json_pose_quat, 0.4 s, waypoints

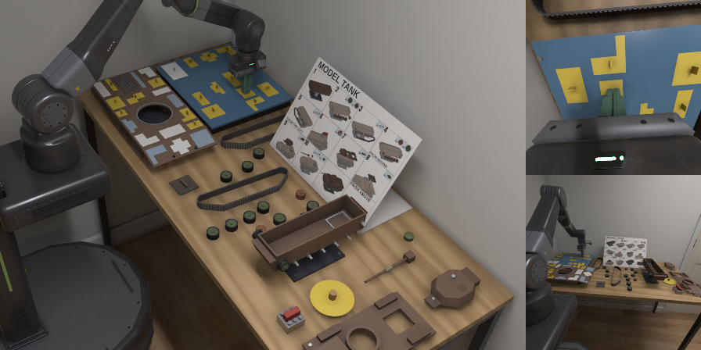R 693 8 857, 0 0 -100, -100 1 0, 1. Base. Camera -302 -1422 2102, 44 58 -68, 82 -56 5
{"arm": {"position": [0.693, 0.008, 0.857], "rotation": [0.003, 0.702, -0.712, -0.001], "gripper": 0.001}, "base": [0.000, 0.000, 0.000]}

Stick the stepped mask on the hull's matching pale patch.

{"arm": {"position": [0.684, 0.017, 0.897], "rotation": [0.003, 0.738, -0.675, -0.001], "gripper": 0.000}}
